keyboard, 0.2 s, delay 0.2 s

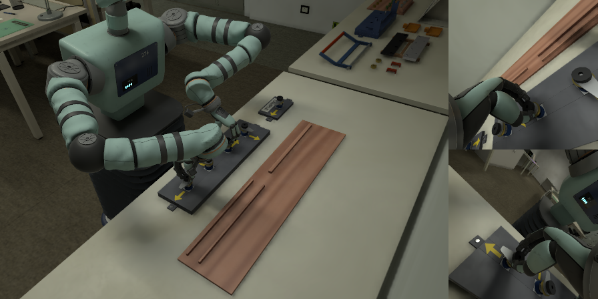R -146 737 749, -1 100 0, -78 0 63, 16, tips 13 24 104, 20 52 105, 5 54 105. L -24 738 922, 0 100 0, -92 0 39, 18, tips 13 -24 104, 20 -55 105, 5 -55 105. Base. Camera 795, -3 65 76, 100 5 0

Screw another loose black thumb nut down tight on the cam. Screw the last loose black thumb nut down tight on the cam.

R> w1 e4 x14 thumb -1 -4 2 index 1 2 1 middle 0 1 0 L> w1 e4 x15
